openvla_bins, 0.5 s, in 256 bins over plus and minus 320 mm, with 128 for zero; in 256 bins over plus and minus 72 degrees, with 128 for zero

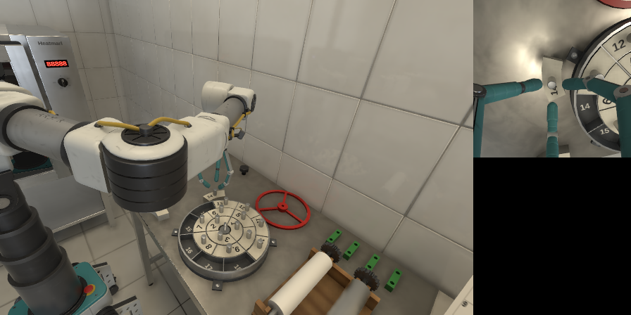R -72 86 761, -7 86 51, -12 50 -86, 31, tips 0 -22 199, 19 11 199, -19 12 200. Base. Camera 543, 7 -86 -51

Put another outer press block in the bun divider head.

127 138 134 128 128 128 14 128 132 128 125 126 128 131 126 128 128 128 128
